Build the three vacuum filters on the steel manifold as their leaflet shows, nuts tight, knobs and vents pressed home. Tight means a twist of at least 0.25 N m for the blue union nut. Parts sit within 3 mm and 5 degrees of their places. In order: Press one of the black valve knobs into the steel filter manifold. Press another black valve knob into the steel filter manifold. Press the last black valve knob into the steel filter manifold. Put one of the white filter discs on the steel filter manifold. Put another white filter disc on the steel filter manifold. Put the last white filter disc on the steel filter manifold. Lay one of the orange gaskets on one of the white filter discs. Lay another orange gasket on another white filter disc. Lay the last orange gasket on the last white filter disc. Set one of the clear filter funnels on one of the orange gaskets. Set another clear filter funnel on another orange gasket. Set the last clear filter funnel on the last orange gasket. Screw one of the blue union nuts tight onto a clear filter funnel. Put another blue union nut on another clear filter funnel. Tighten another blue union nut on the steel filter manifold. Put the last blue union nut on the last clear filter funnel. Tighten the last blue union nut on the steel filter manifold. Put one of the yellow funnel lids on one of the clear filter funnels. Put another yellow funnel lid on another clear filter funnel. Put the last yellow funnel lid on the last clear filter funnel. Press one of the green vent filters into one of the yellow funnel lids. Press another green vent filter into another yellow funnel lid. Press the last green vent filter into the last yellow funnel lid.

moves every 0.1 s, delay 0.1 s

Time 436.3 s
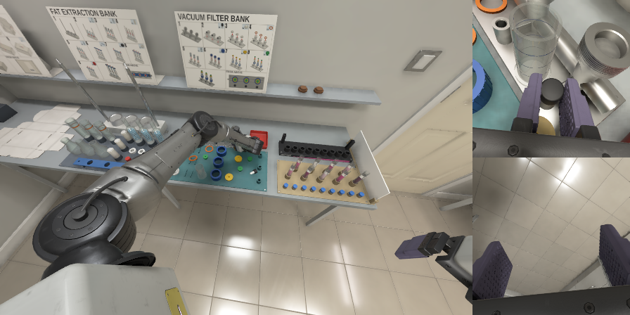C555 R583579246500600500555500417094e599546167 L499671406442548566575500566022e470594351 E555554

hold
hold
L500501500
L500499500500500500500
hold
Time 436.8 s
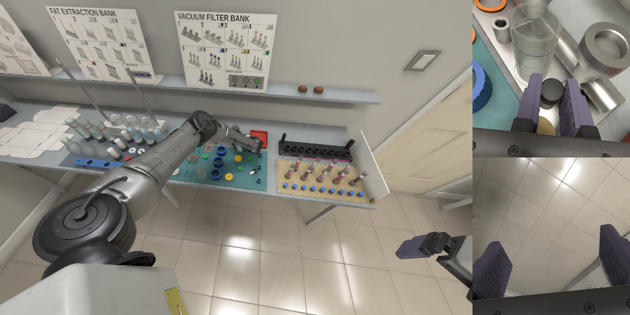C555 R583579246500600500555500417094e599546167 L499671407443549566575500566022e470594351 E555554

hold
hold
L500499500500500500514
hold
hold
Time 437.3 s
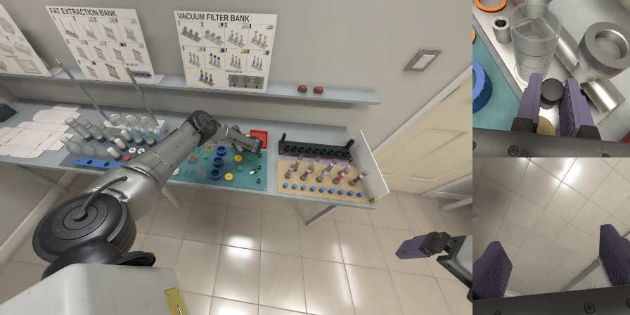C555 R583579246500600500555500417094e599546167 L499671407443549566575500566022e470594351 E555554

hold
hold
hold
L500497500
L500492500
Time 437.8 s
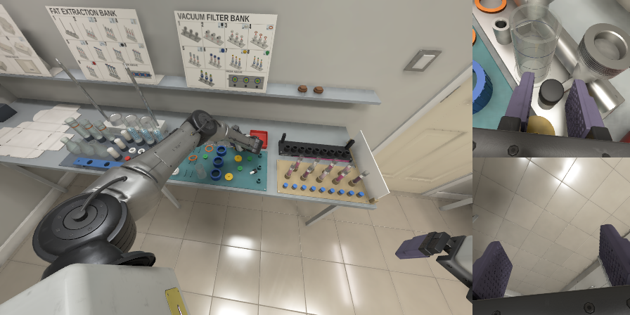C555 R583579246500600500556500417094e599546167 L499670407442549566575500566036e469594351 E555554

L503487496499504499500
L508485488496510496500e484477510
L512488481492517494500
L515495478489521493500
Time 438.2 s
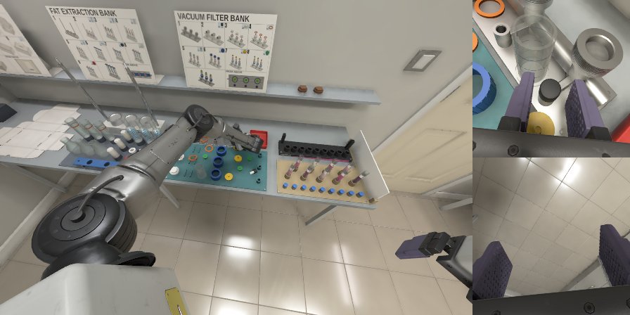C555 R583579246500600500555500417094e599546167 L501665403451553569581500558036e463586355 E555554

L516500476487524494500
L516501476486525494500
L515501478486525495500
L514501479486525497500
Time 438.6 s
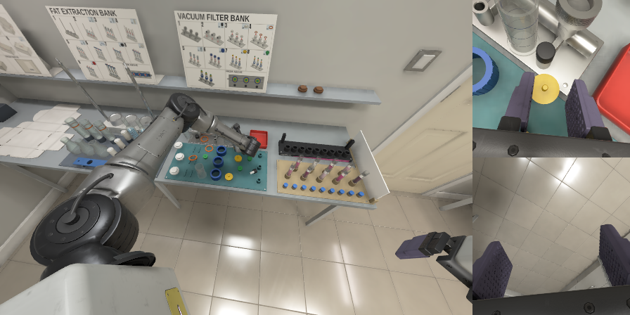C555 R583579246500600500555500417094e599546167 L508665393480569569596500527036e453580358 E555554

L513501479485525498500
L512502479485524499500e486488502
L512502480485524500500e488491501
L512502479485525502500e487498500
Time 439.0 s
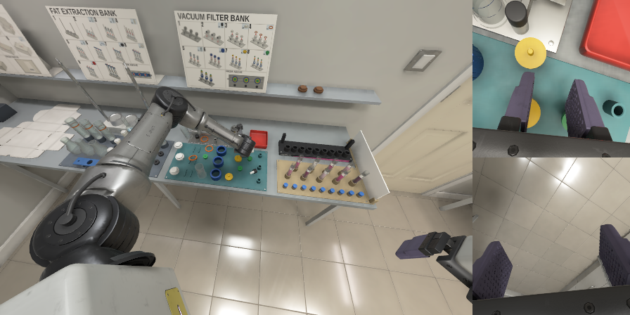C555 R583579246500600500555500417094e599546167 L513665384504583556600501491036e446576359 E555554

L511502478485525503500e489501500
L510502478486525504500
L511501478487525505500
L510501478487525507500
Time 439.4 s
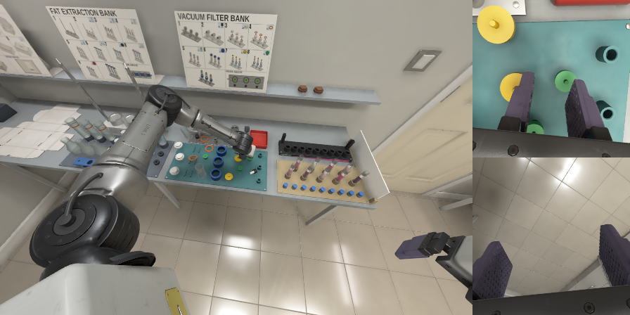C555 R583579246500600500555500417094e599546167 L517666375516593533590500457036e444575359 E555554

L511502477487525509500
L510502475488525510500
L510503474490524510500
L511504473491524510500
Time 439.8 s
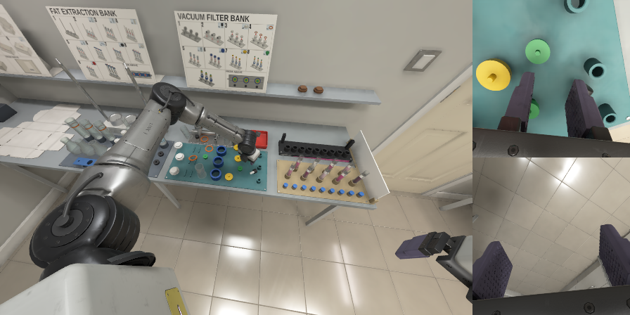C555 R583579246500600500555500417094e599546167 L521667365511599511569500428036e450574358 E555554

L510505476492520509500
L507506482495514507500
L503506490498508505500
L501504496
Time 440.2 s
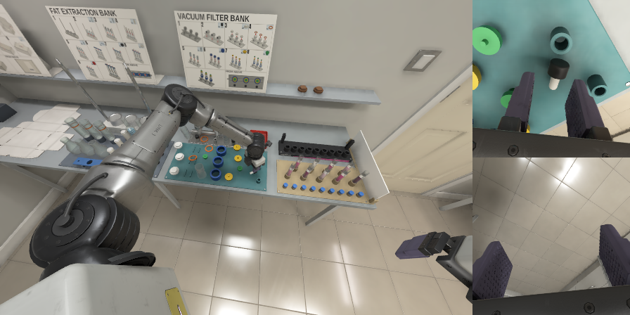C555 R583579246500600500555500417094e599546167 L525669356501600501549500413036e458576357 E555554

hold
hold
L501507500499500499500
L501516500e508506498
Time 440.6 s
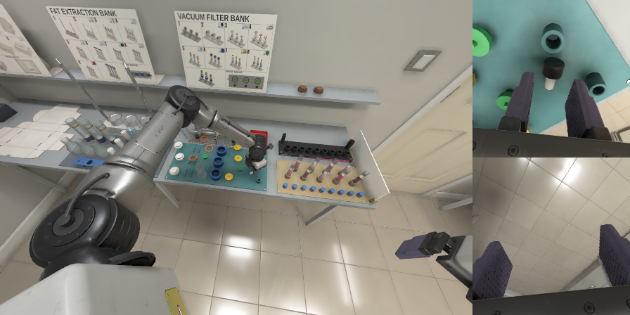C555 R583579246500600500556500417094e599546167 L525670356500600500548500412036e458577357 E555554

L501521500e509509498
L501519500e507510498
L500514500e504509498
L500508501
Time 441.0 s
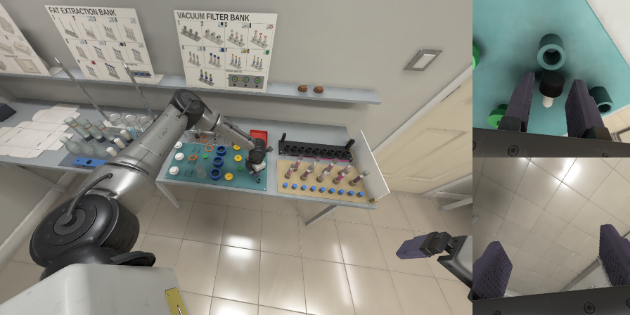C555 R583578246500600500556500417094e599546168 L525677356500600500548499412036e461580356 E555554

hold
L500502500
hold
hold
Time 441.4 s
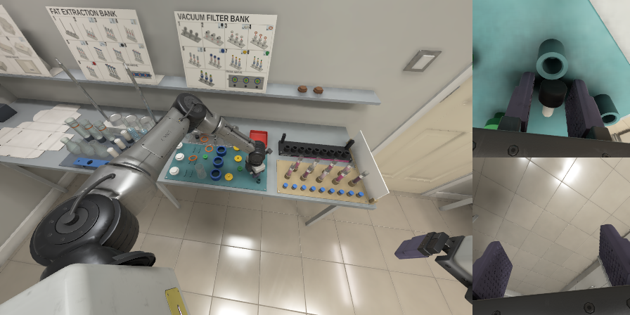C555 R583579246500600500555500417094e599547167 L525680356501600500547499412036e462581356 E555554

L500500500500500500484
hold
hold
hold
hold
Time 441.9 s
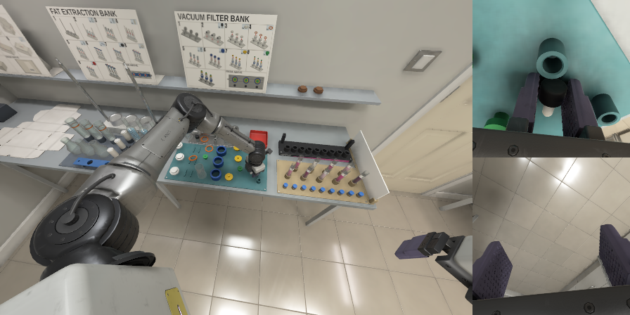C555 R583579246500600500555500417094e599547167 L525680356501600500547499412023e462581356 E555554

hold
L500498500
L500492500500500500496
L498487500500499500500
L491485495500494500500
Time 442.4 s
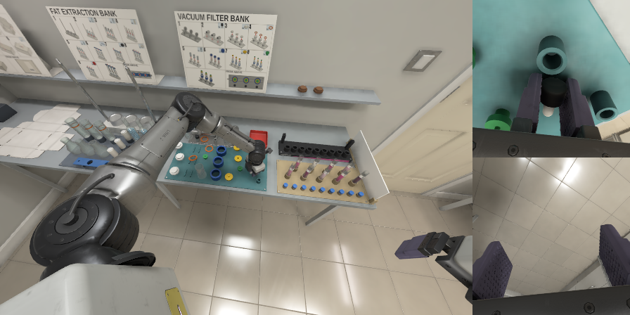C555 R583579246500600500555500417094e599547167 L525677356501600500548499412023e461580357 E555554

L484488489500489500500
L481495487500487500500
L483503489500488501500
L489510492499492501500e490510500
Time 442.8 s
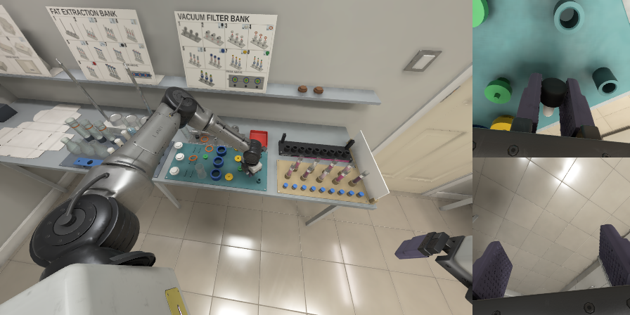C555 R583579246500600500555500417094e599547167 L518674351500600500562500421023e454578358 E555554

L494514496499495500500e495513499
L497513498e498509499
L500508500
L501504500
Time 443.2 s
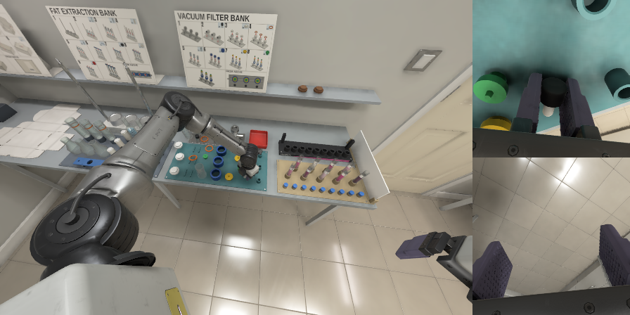C555 R583579246500600500555500417094e599546167 L516679350500600499565499424023e453581357 E555554

hold
hold
hold
L500500500501500500513
hold
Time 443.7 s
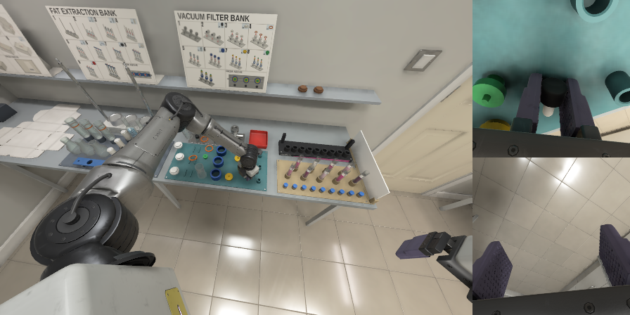C555 R583579246500600500556500417094e599546167 L517679350500600500565499424023e453581357 E555554

hold
hold
hold
hold
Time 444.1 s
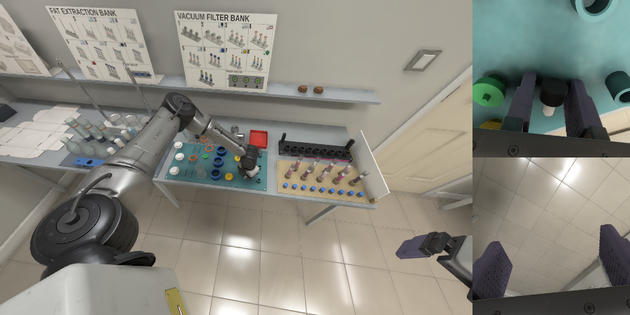C555 R583579246500600500556500417094e599546167 L516679350500600500565500424036e453581357 E555554

L500497500
L500492500
L500485501498500502500
L501479502494500506500
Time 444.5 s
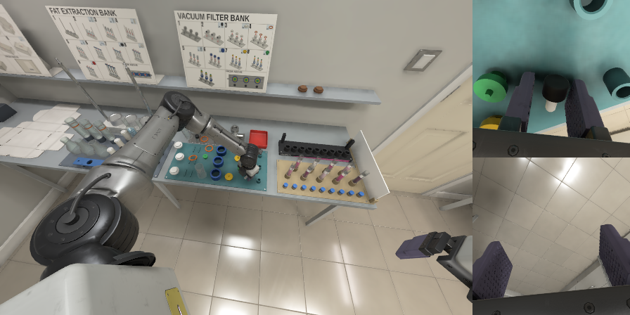C555 R583579246500600500556500417094e599546167 L516676350500600499565500424036e452580358 E555554

L503479503490500512500
L506486505486500517500
L508493505483500519500
L508497505482500519500
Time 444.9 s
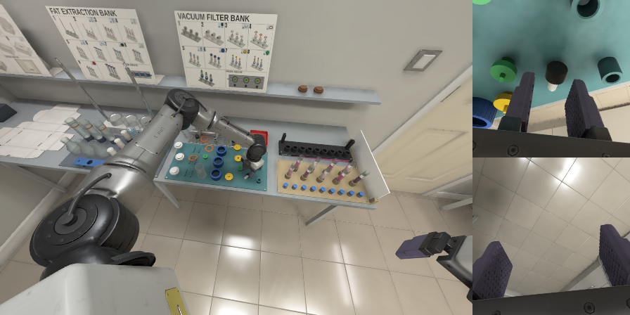C555 R583579246500600500555500417094e599546167 L518669352478596481565500424036e461580356 E555554

L507499505485500516500
L506501505489500512500
L504501503494501507500
hold
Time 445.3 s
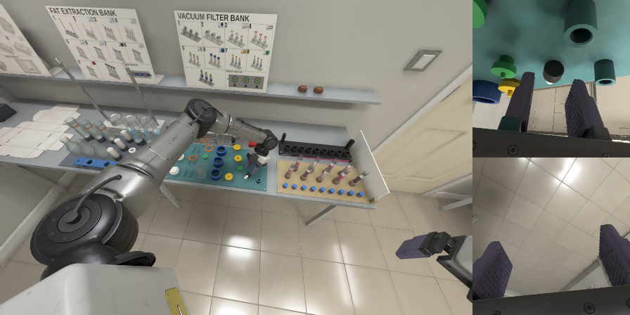C555 R583579246500600500555500417094e599546167 L521669354461586466565499424036e472586352 E555554

hold
hold
hold
L498506497501499500500e501499500
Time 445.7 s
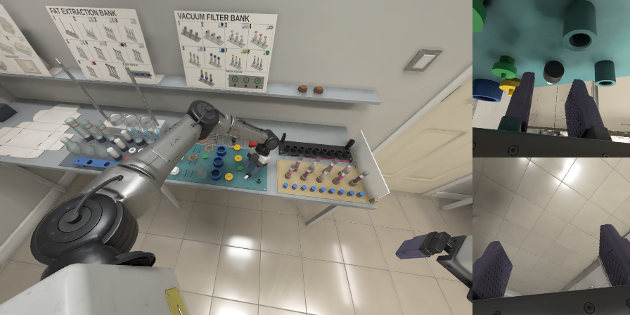C555 R583579246500600500556500417094e599546167 L521669354461585466565499424036e473586352 E555554

L496512494501498500500
L494515493
L493515494
L495511496
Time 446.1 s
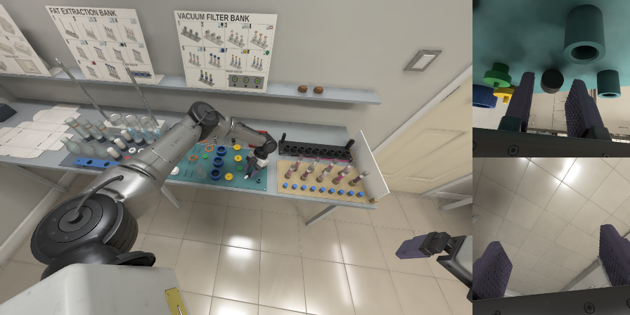C555 R583579246500600500555500417094e599546167 L519675352461586466566500425036e472587352 E555554

L497507497
hold
hold
hold
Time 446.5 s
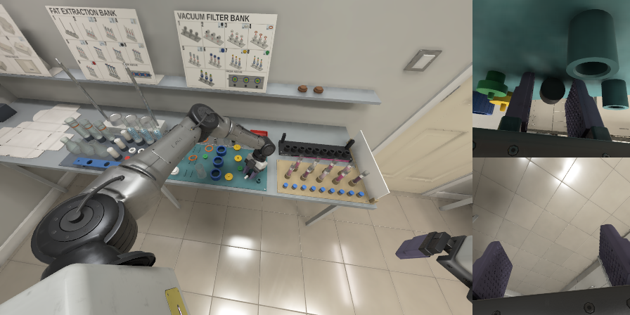C555 R583579246500600500555500417094e599546167 L518677351461586466566500425036e472588352 E555554

L500500500500500500479
hold
hold
hold
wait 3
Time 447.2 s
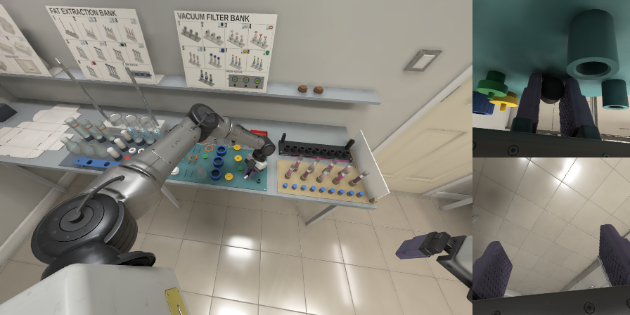C555 R583579246500600500555500417094e599546167 L518677351461586466566500425022e472588352 E555554

hold
L500495500
L500487501501499499490
L497474506504498496500
L492462513509497491500e465467514
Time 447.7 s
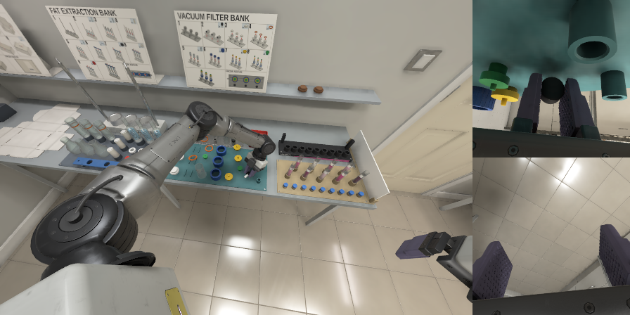C555 R583579246500600500556500417094e599546168 L518671352464587468567500426022e468585354 E555554

L484460523514496485500e450463515
L476465532518495482500e435469511
L471475537520494481500e431478505
L471483539522494480500e433487499
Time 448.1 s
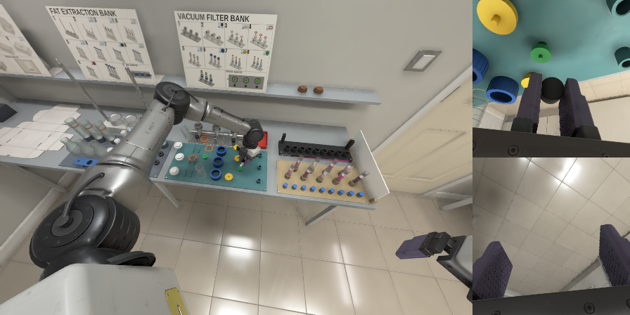C555 R583579246500600500556500417094e599546167 L509657364488599489572501431022e444572359 E555554

L472488539522494480500e438492495
L471491540523493480500
L471494540524493481500
L471495540524494482500
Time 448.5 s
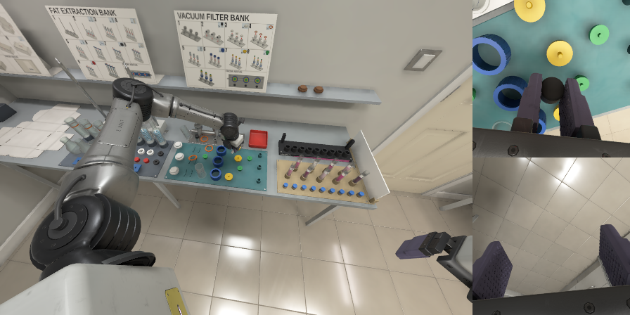C555 R583579246500600500556500417094e599546167 L497652381517596522579500438022e419570356 E555554

L470496540525494483500
L468496542525493483500
L468499541524494484500
L469503539522495486500
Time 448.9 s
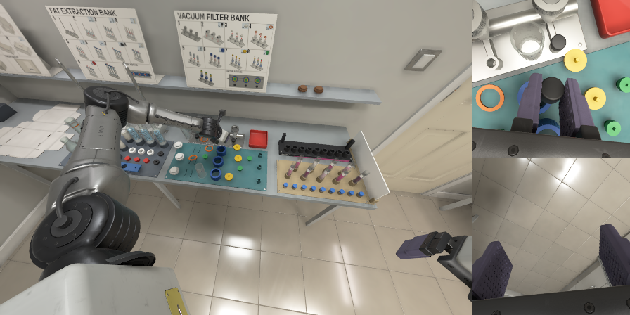C555 R583579246500600500555500417094e599546167 L485651398535576554584500446022e403572350 E555554

L471508536521495488500
L475517531519495490500
L480525525515496492500
L489523514510498495500
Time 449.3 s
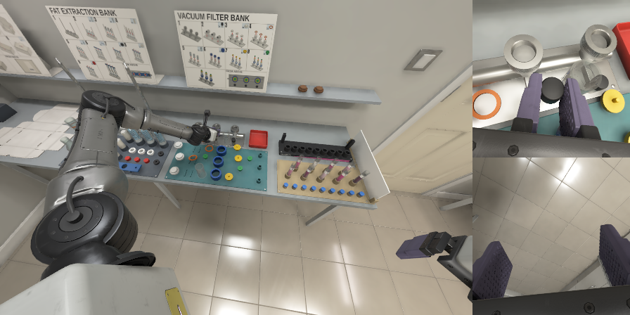C555 R583579246500600500555500417094e599546167 L474658411541554574587500451022e404575350 E555554

L496514505
L500506501
hold
hold
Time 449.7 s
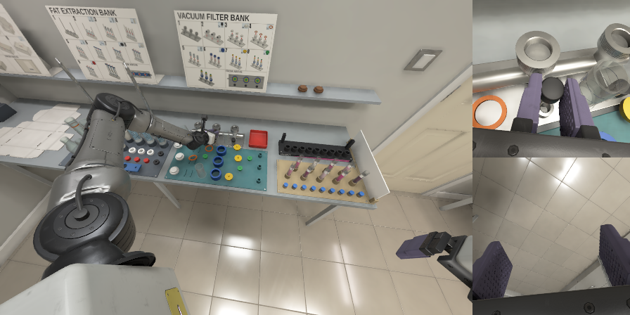C555 R583579246500600500555500417094e599546167 L473661412542550576588500452022e406578351 E555554

hold
L498502496501500499500
L497505493
L497507494
L499508498
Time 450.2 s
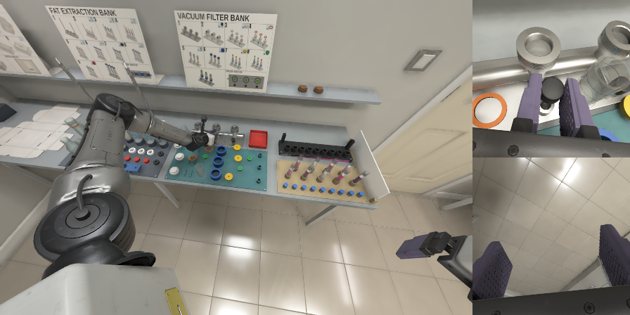C555 R583579246500600500556500417094e599546167 L472663411542549576588500452022e406578351 E555554

L500511500
L500514500
L500516500
L500516500
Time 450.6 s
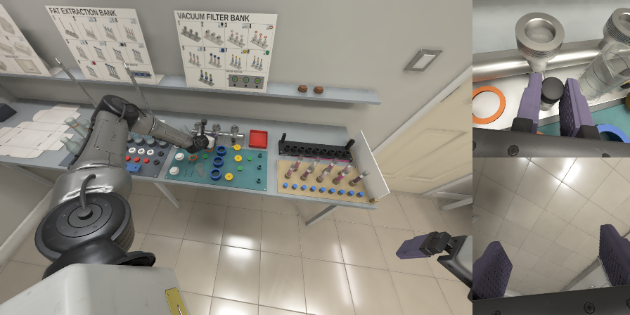C555 R583579246500600500555500417094e599546167 L472668411542549576587500452022e409581352 E555554

L500512500
L500508499
L500509499
L500511499
